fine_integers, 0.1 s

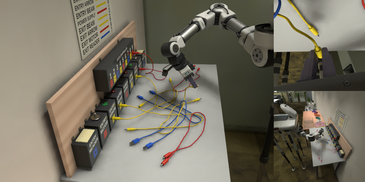R 531 -49 91, -49 -18 -86, 35 -94 0, 12. Base. Camera 516 1052 643, 24 -85 -47, -97 -23 -8
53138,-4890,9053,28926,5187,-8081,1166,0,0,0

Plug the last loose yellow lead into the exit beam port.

54940,-5751,9512,30062,864,-8459,47,15,2,3
